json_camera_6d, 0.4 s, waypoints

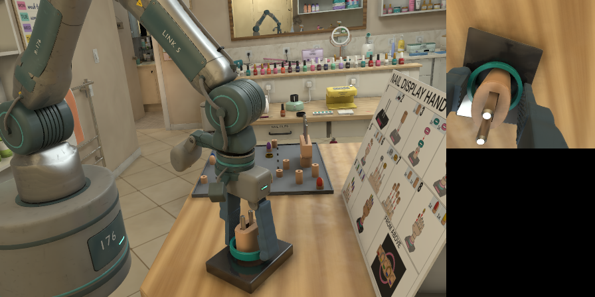R 22 162 659, 1 92 38, -75 -25 61, 66. Camera 1291, -10 -94 -33
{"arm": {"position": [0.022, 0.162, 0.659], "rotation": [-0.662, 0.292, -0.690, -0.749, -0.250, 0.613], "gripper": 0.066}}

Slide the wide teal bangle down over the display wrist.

{"arm": {"position": [0.022, 0.167, 0.661], "rotation": [-0.664, 0.302, -0.684, -0.747, -0.253, 0.614], "gripper": 0.081}}
